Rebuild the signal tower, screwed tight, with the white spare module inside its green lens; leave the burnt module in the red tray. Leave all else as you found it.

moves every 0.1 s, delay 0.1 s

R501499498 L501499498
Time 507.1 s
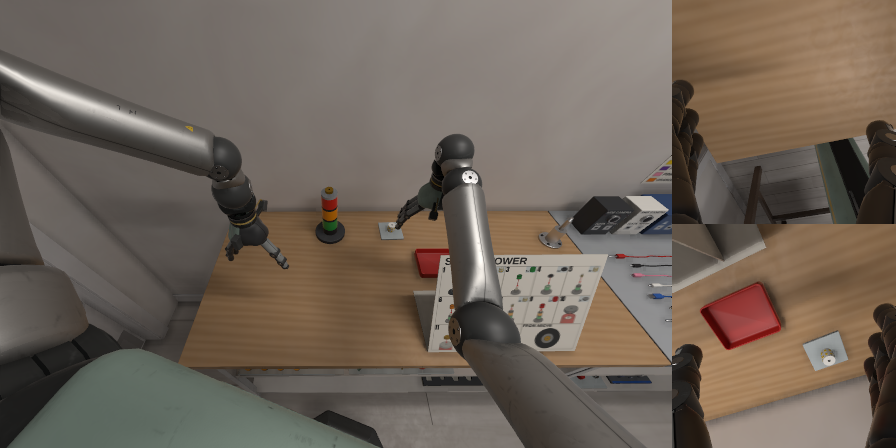C548 R568634365500600500406500533126t500425645i523574647m500574647r477574647e562606280 L451642344500600499595500468126t500576645i523426647m500426647r477426647e404519315

R501498500501500500500
R502495505503500498500
R504488512507501494500
R506480521511502490500
R507472530516502488500
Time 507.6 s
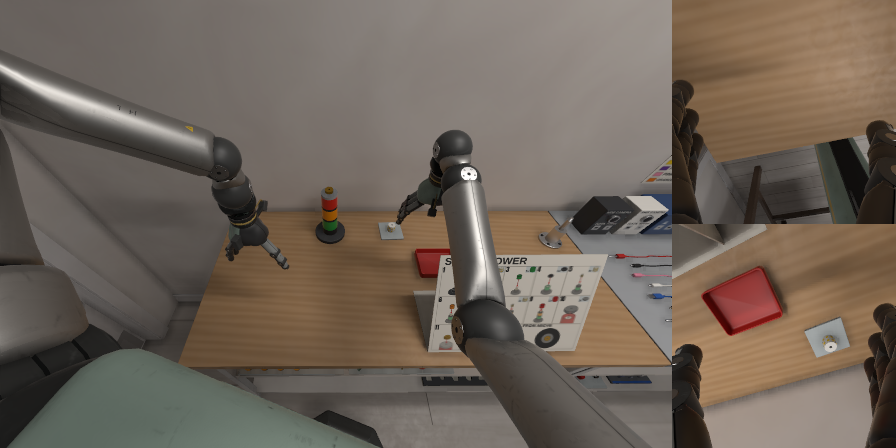C548 R569631369506600507406504534126t500425645i523574647m500574647r477574647e563605280 L451642344500600499595500468126t500576645i523426647m500426647r477426647e404519315

R505465537520501487500
R501458541524500486500
R495453542527498487500e517477511
R488452541527495489500e519474512
R481455537526492492500e522473510
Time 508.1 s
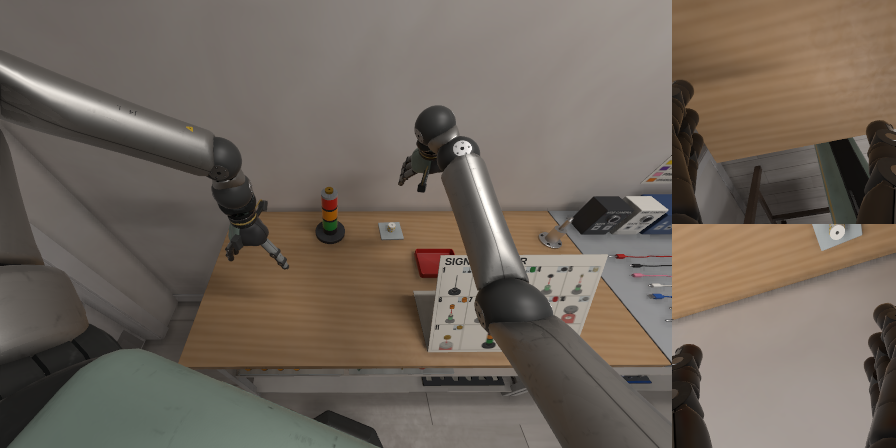C548 R570609393530584546408513538126t500425645i523574647m500574647r477574647e571596285 L451642344500600499595500468126t500576645i523426647m500426647r477426647e404519315

R476463530523489495500e524472508
R474474521519487498500e525470507
R477488511513487501500e525470505
R483502502505487503500e524469503
R493514493499489504500e522469501
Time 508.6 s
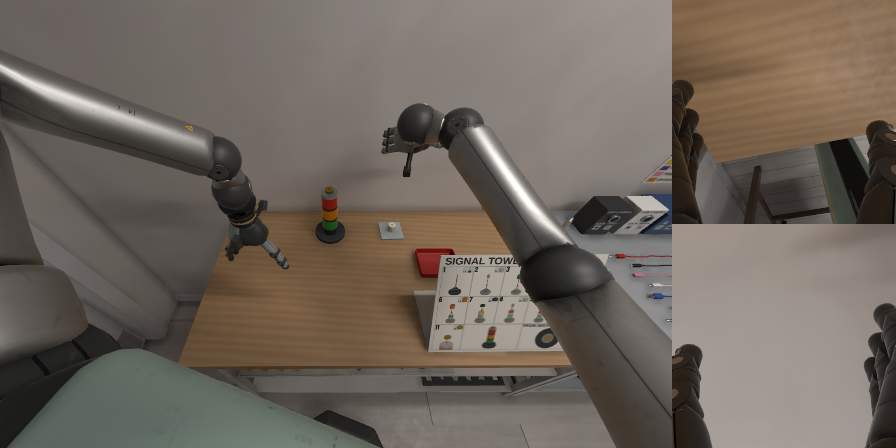C548 R556595407523560577403509522126t500425645i523574647m500574647r477574647e584581289 L451642344500600499595500468126t500576645i523426647m500426647r477426647e404519315

R505523485493493504500e521469500
R516528478489498505500e519470499 L500499499
R526528474486502505500e518473498
R533527471485505504500e515477497
R534522471486507504500e511478497
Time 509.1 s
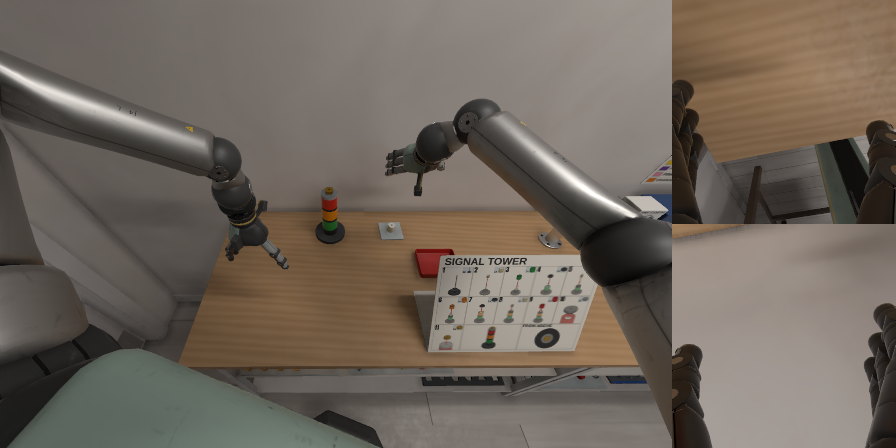C548 R562609397513573567401504515126t500425645i523574647m500574647r477574647e596566288 L451642344500600499595500468126t500576645i523426647m500426647r477426647e403519315

R532518473487508503500e509482498
R528512477490508502500e506485499
R520507482493506502500e502490500
R512503489495504501500e499495501 Le503500503
hold
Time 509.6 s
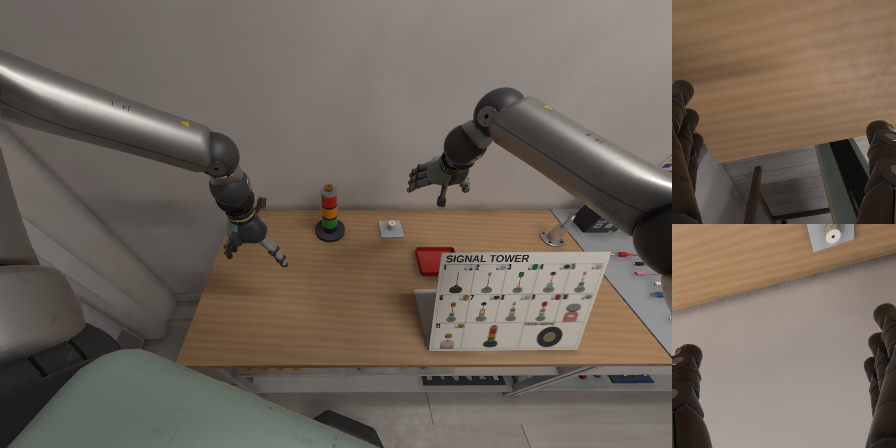C548 R576614385517585551404503527126t500425645i523574647m500574647r477574647e602553286 L450639344500600499595500468126t500576645i523426647m500426647r477426647e402517314

R501499498
hold
hold
hold
hold
R500498497
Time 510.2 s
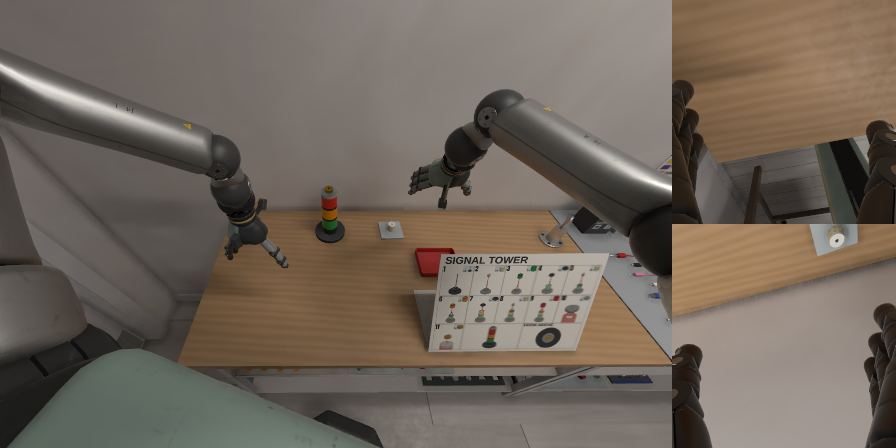C548 R577616385517585549404503528126t500425645i523574647m500574647r477574647e602555286 L451641344500600499595500468126t500576645i523426647m500426647r477426647e403518314

R500498496
hold
hold
hold
R501499498 B501502507
B504507520
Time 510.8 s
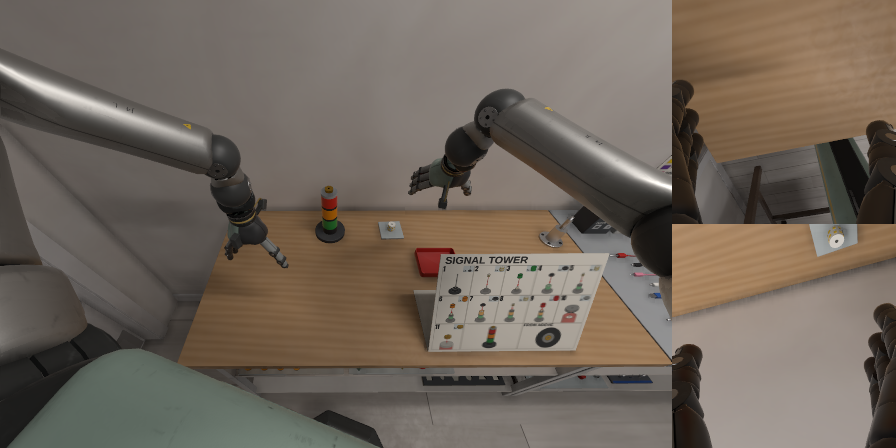C548 R577616384517585549404503528126t500425645i523574647m500574647r477574647e602555286 L451641344500600499595500468126t500576645i523426647m500426647r477426647e403518314

B508512535
B511516549
B512520560
B513523566
B514523568
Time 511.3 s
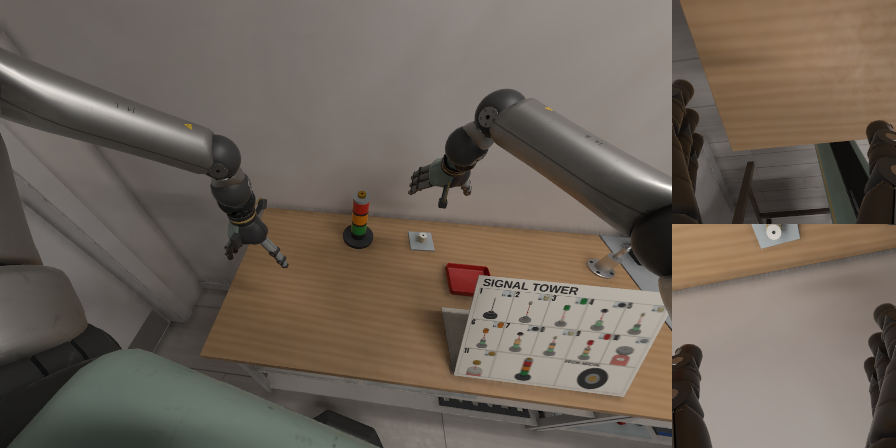C548 R577616385517585549404503528126t500425645i523574647m500574647r477574647e601555286 L450641344499600499595500468126t500576645i523426647m500426647r477426647e403518314

B514522565
B512519558
B509516547
B506511533
B503505517
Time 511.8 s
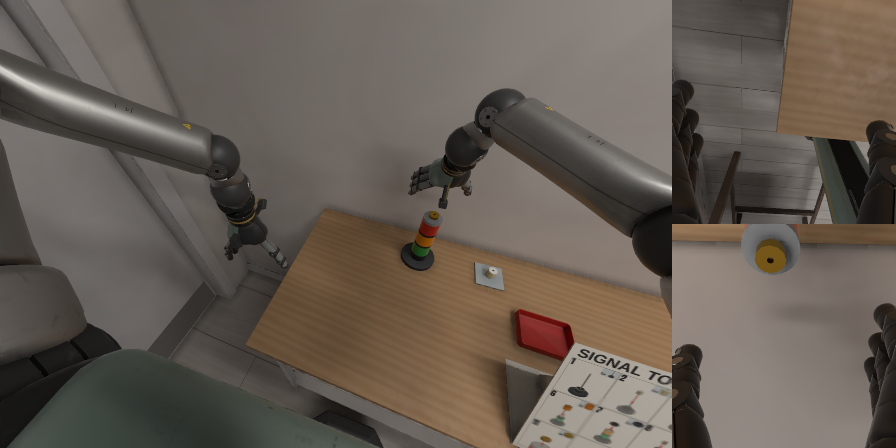C548 R577616384518585549404504528126t500425645i523574647m500574647r477574647e603555285 L451641344500600499595500468126t500576645i523426647m500426647r477426647e404518313

hold
hold
hold
hold
hold
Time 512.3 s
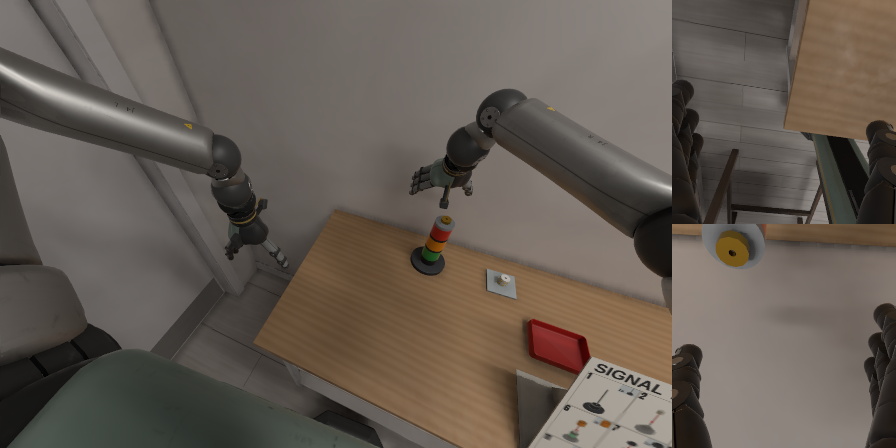C548 R577616384517585550404503528126t500425645i523574647m500574647r477574647e602555286 L451640344499600499595500468126t500576645i523426647m500426647r477426647e403518315

hold
hold
hold
hold
hold
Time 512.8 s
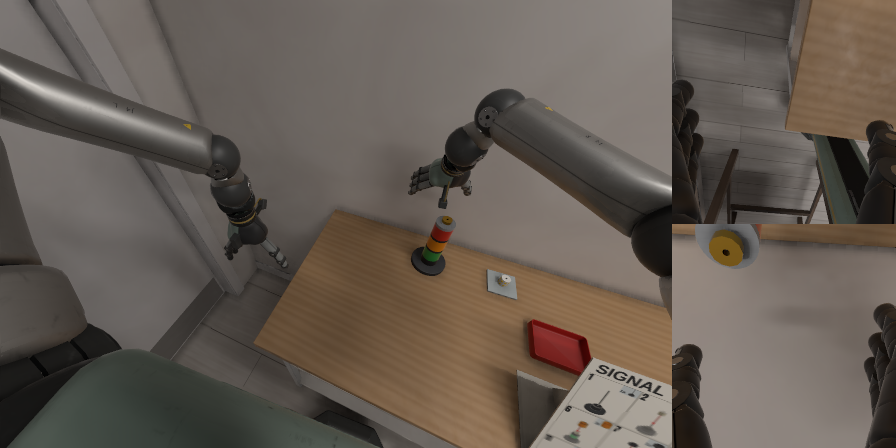C548 R577616384517585549404503528126t500425645i523574647m500574647r477574647e602555286 L451641344500600499595500468126t500576645i523426647m500426647r477426647e404518314

L500499499
L498499500500499500500
L496498501501497499500
L493498502502495499500e496499497
L491497503502493499500e495496495
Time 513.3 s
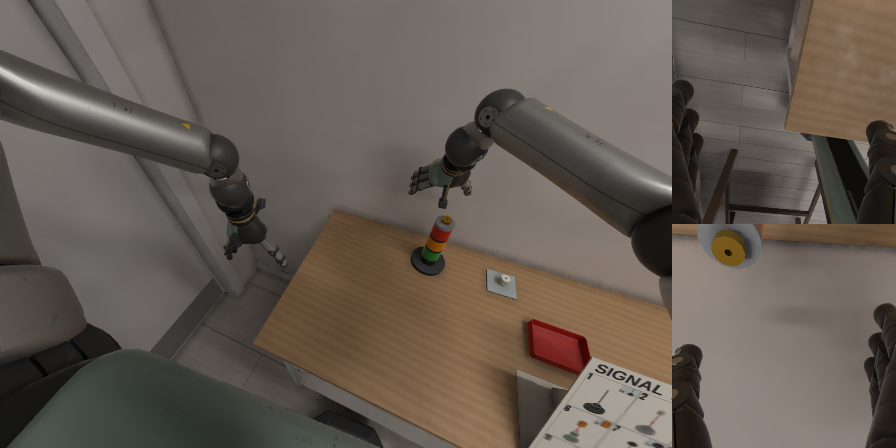C548 R577616384517585549404503528126t500425645i523574647m500574647r477574647e602555286 L450640345500600500595500470126t500576645i523426647m500426647r477426647e402518313

L490496504502491498500e493496493
L487496505503489497500e491498491
L484496506503488497500e488498489
L482496506503486496500e487499488
L481496506503484495500e485500486
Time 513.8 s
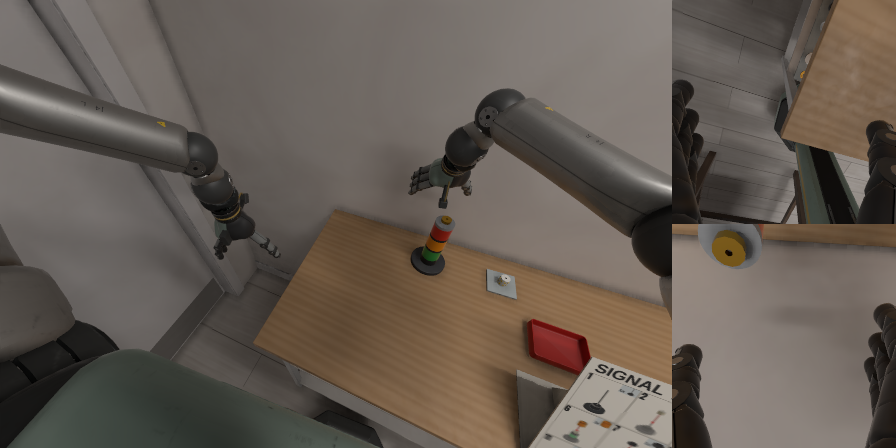C548 R577616384517585549404503528126t500425645i523574647m500574647r477574647e602555286 L443639348504600504599496488126t500576645i523426647m500426647r477426647e396516308

L481497505504483494500e484501485
L481498504504482493500e483503483
L482499503503480492500e482505482
L483500503503479491500e481507481
L484502502503479490500e481510481
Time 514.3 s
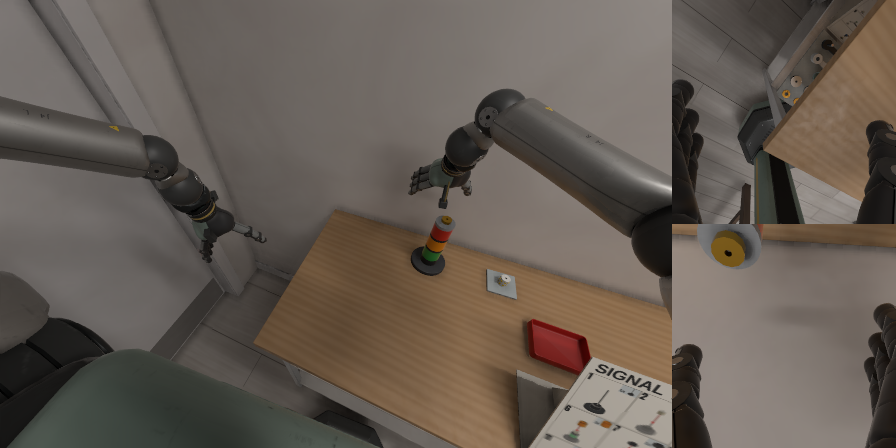C548 R577616384517585549404503528126t500425645i523574647m500574647r477574647e602555286 L433638352514598513596484521126t500576645i523426647m500426647r477426647e386517298

L486505501502478489500e480514481
L490507500502477487500e481519482
L494508499501478486500e481519481
L499509498500479485500e483523483
L505511498500478484500e484527485
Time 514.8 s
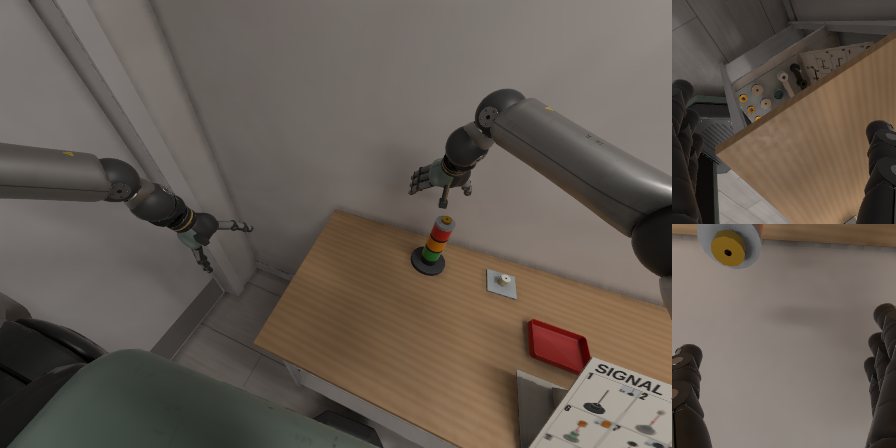C548 R577616384517585549404503528126t500425645i523574647m500574647r477574647e602555286 L427642354528593525573463557126t500576645i523426647m500426647r477426647e375525286

L510513498499479483500e485532487
L515514498498481482500e487534489
L521514499498481481500e490536492
L527513499497482481500e493535496
L532512499496484481500e496534500
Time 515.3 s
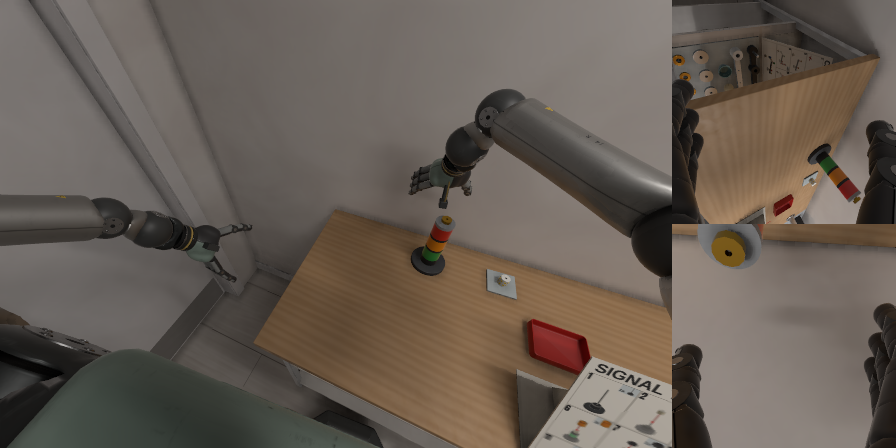C548 R577616384517585549404503528126t500425645i523574647m500574647r477574647e602555286 L433649354545581536530448580126t500576645i523426647m500426647r477426647e367541279

L536511499495486481500e499534504
L540509499494487482500e502533507
L542507498494489482500e504532509
L544504498494490482500e506531512
L544503497493491483500e509526516
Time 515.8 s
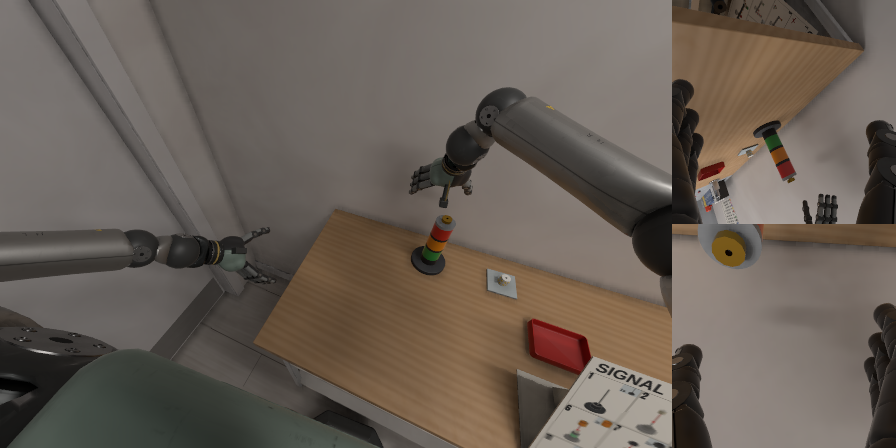C548 R577616385517585549404503528126t500425645i523574647m500574647r477574647e602555286 L454655354561567542489454588126t500576645i523426647m500426647r477426647e367558282

L546499498493493484500e512524519
L545498497493495485500e514521521
L543498495493496487500e515517522
L538496496493496488500e515510523
L535495495493497489500e515508522
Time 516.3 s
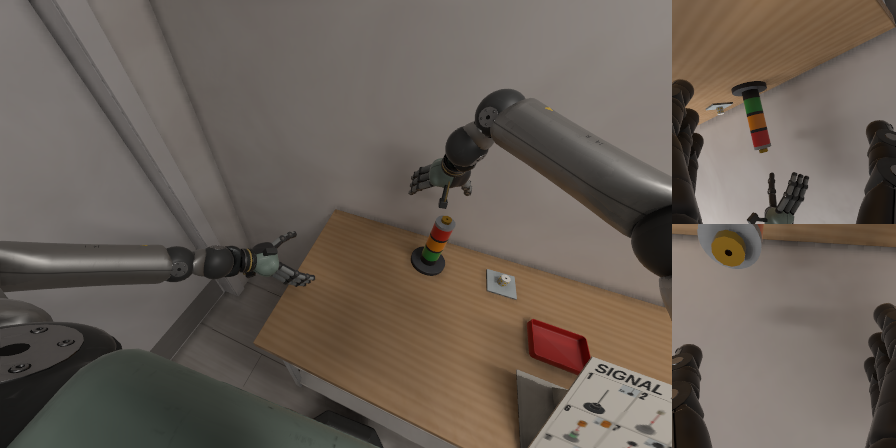C548 R577616384517585549404503528126t500425645i523574647m500574647r477574647e602555286 L478655353573554543467473590126t500576645i523426647m500426647r477426647e373569291

L532494495494498491500e516507521
L529495495495498492500e516504521
L526494496495499493500e516501521
L522494496495500494500e515499519
L519494496496500495500e514498517
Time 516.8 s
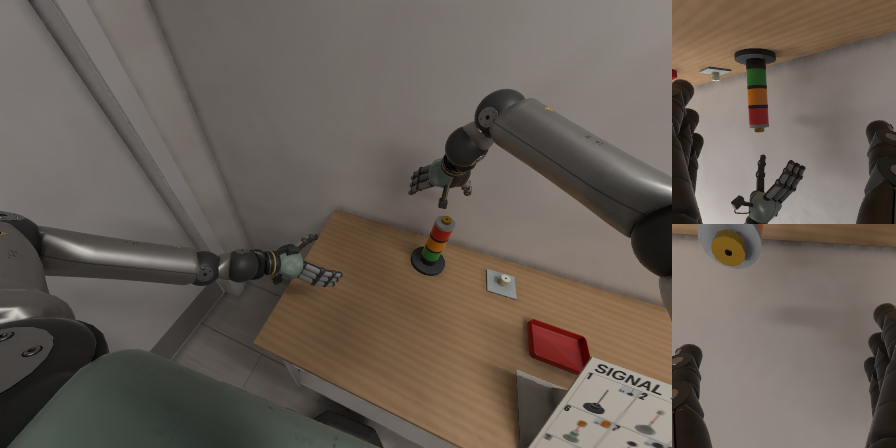C548 R577616384517585549404503528126t500425645i523574647m500574647r477574647e602555286 L495653351580546540460490591126t500576645i523426647m500426647r477426647e381572302

L516495496497499496500e513496516
L513496497497499497500e512496514
L511496497497500497500e511497512
L509496498498500498500e510494512
L507496498498500499500e509495510
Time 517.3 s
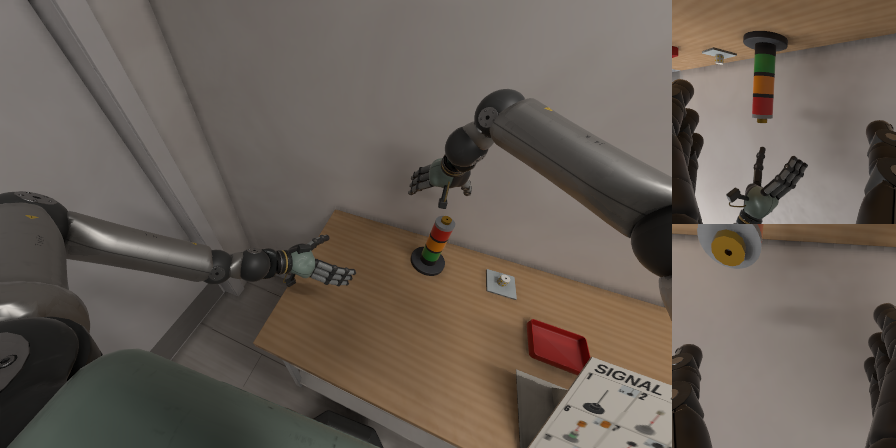C548 R577616384517585549404503528126t500425645i523574647m500574647r477574647e602555286 L503651350583542538459500591126t500576645i523426647m500426647r477426647e387570309

L506496498e507497507
L504498498499500499500e506498506
L502498499
hold
hold
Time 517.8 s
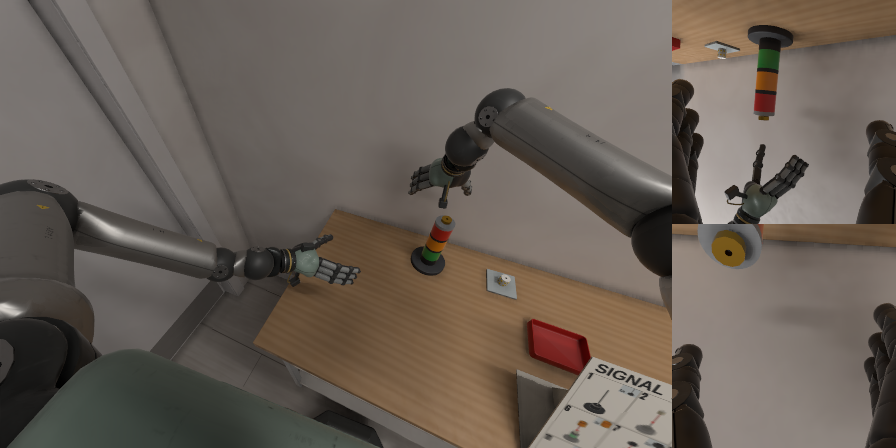C548 R577616384517585549404503528126t500425645i523574647m500574647r477574647e602555286 L505649349583542537458503591126t500576645i523426647m500426647r477426647e390567312

L501499498
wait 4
L501498498
L501498497
hold
hold
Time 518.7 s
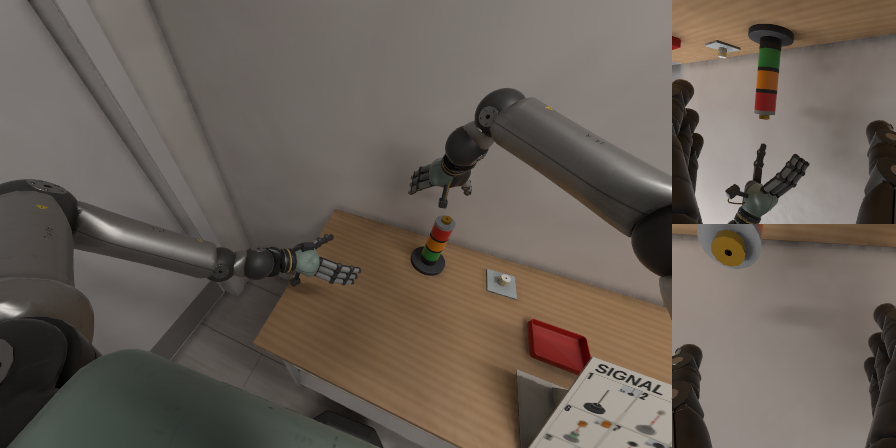C548 R577616384517585549404503528126t500425645i523574647m500574647r477574647e602555286 L506649349583542537459503591126t500576645i523426647m500426647r477426647e390567312

hold
Ri500502499r500502499
Ri500508496r500508496
Ri500514493r500514493
Ri500520489r500520489
Ri500517489r500517489
Ri500513491r500513491
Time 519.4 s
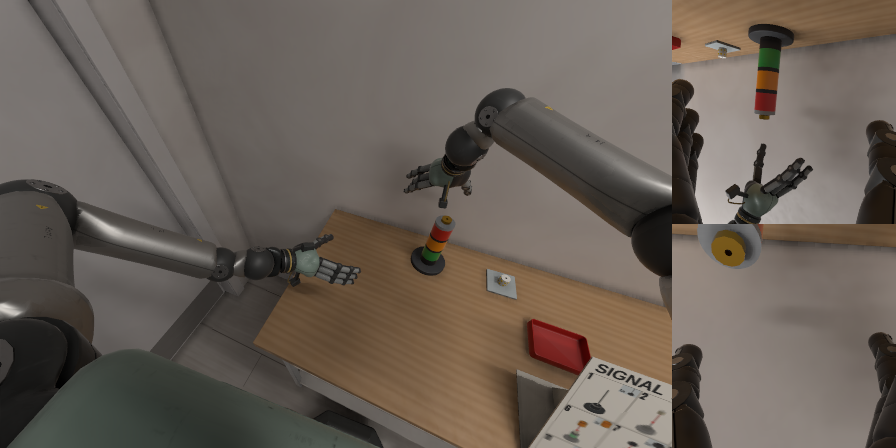C548 R577616384517585549404503528126t500425645i523591638m500574647r477591638e602555286 L506649349583542537459503591126t500576645i523426647m500426647r477426647e390567312

Ri500509493r500509493
Ri500506495r500506495
hold
Li500499500r500499500
Li500492496r500492496
Li500484492r500484492
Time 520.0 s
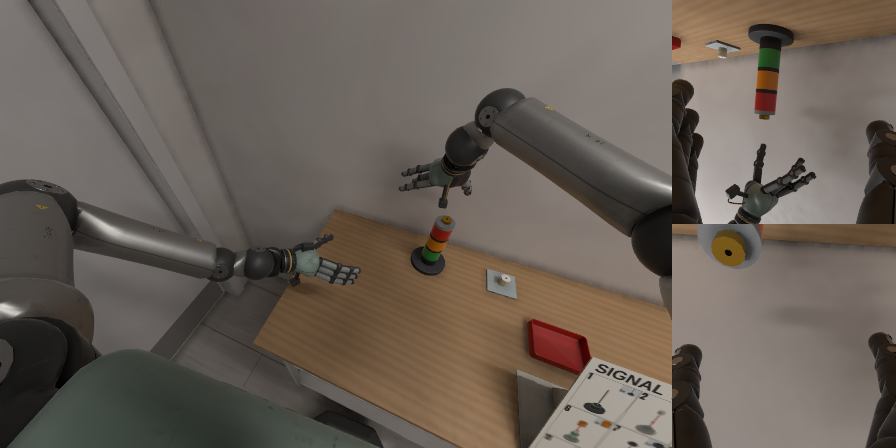C548 R577616384517585549404503528126t500424645i523602629m500574647r477602629e602555286 L506649349583542537459503591126t500576645i523426646m500426647r477426646e390567312

Li500481489r500481489
Li500483489r500483489
Li500487491r500487491
Li500491493r500491493
Li500495496r500495496
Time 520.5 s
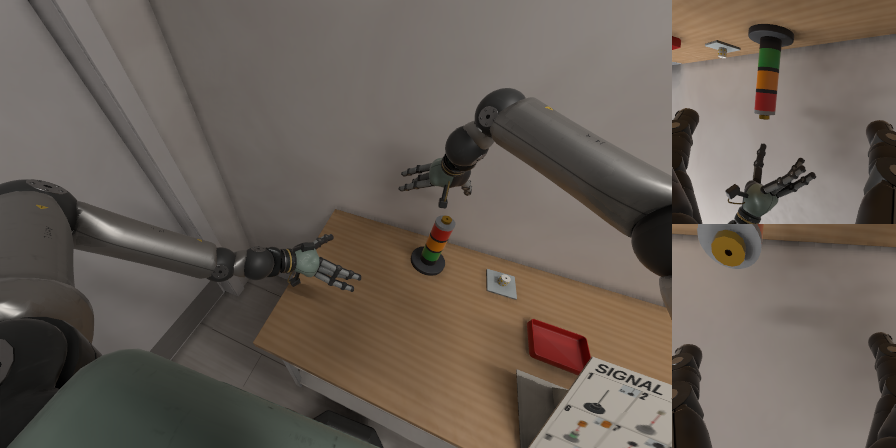C548 R577616384517585549404503528126t500424645i523602629m500574647r477602629e602555286 L506649349583542537459503591126t500576645i523403633m500426647r477403633e390567312

hold
R501499498500500501500t500503500m500497500 L503500499t500497500m500503500r500498498
R501500497500501503500t500506500m500494500 L508501500t500493500m500507500
R502501495499502505500t500509500m500491500 L516504502500499501500t500491500m500509500e510509507
R504503493497503508500t500510500m500490500 L526507504499499502500t500490500m500510500e517516510
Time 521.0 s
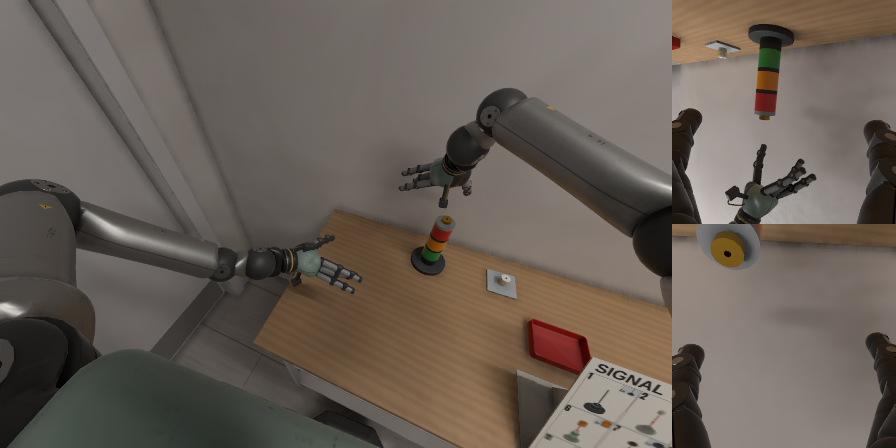C548 R577616384516586549404501529125t500428645i523602629m500570647r477602629e603555286 L507649349583541537459503591125t500572645i523399630m500430647r477399631e391568313

R506504491495504511500t500510500m500490500 L535511506499499503500t500490500m500510500e526519515
R507505489493506514500t500508500m500490500e504495498 L545514509499499504500t500492500m500511500
R506506488491507514500t500506499m500489499e501488500 L551516510499499505500t500494500m500511500
R506506488490508513500t500506499m500489499e495489503 L554515511499498505500t500494500m500510500e530506516
R506507487489509511500t500506500m500489500e489491506 L553516510499498505500t500494499m500504500e554516519
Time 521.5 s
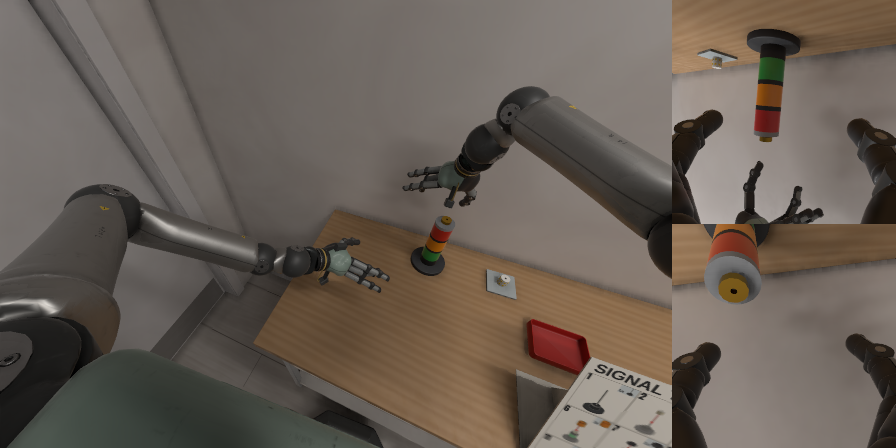C548 R579620380501592539409485538096t500441646i523602629m500554647r477602629e605554284 L528657354580547537457502590096t500559646i523398630m500446647r477400631e408577322

R505506487488509508500t500508500m500489501e483490510 L551518510499498504500t500493499m500504500e557512518
R505505487487509506500t500508500m500489501e476490513 L549515511499499504500t500496500i500499499m500501500e555511512
R505505487487510503500t500509500m500489500e470491514 L544515511499499503500t500499501i500500499m500510500r500499499e550512505
R504506486488510501500t500509500m500495500e465494515 L539515511500499503500t500502500i500499499m500501500r500498498
R503506486489510499500t500509500m500495500e462495514 L535515511500499502500t500498500
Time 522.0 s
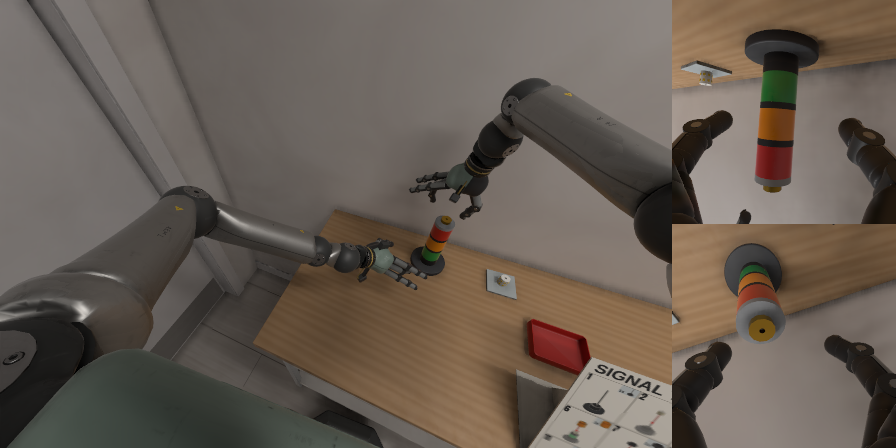C548 R581624373492598517420483558070t500450645i523602629m500538647r477602629e597549288 L555666360576553538455501589082t500553646i523399631m500453647r477400631e436585329

R503506487490510497500t500509500e462496514 L529514510t500498500m500499500
R502503489493508496500t500509500e466499510 L523511508499500501500t500495500i500497497m500498500r500496496
R501501491495506496500t500501499m500496499e474499508 L517507507i500497497
R501502492497504496500t500506499i500497503m500488497r500497503 L512505504500500501500
R501501493498503497500t500502500i500500501m500501500r500500501 L507503501r500497498
